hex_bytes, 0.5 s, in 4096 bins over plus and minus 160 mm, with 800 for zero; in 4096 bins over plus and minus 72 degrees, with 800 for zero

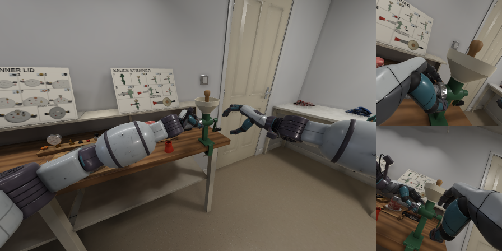R 211 238 595, -55 62 56, -29 -77 57, 76, tips 21 9 153, 30 106 155, 6 106 155. L 55 267 674, 73 49 48, 41 24 -88, 52, tips 23 -20 153, 30 -92 155, 6 -92 154. Base. Head -4 23. Camera 1264, 0 39 92, 100 0 0

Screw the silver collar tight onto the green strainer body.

8008008008008008005BA80080080080080080080080080080F82A7F49D080BB1AB00800800800800800800800800800800800800800800
